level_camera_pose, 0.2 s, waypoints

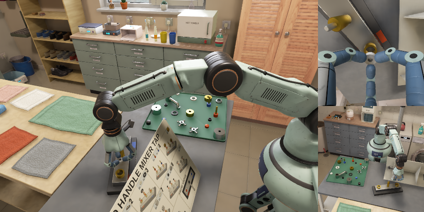R -174 618 514, 1 100 -1, 46 -1 -89, 17, tips 0 -17 132, 14 8 132, -14 8 132. Base. Camera 738, -3 59 81, 100 5 0
R456654378501600499546499411017t500500500i500500500m500500500 B500500500

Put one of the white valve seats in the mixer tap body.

R455661376500600499552500415003t500506496i494496496m507495495
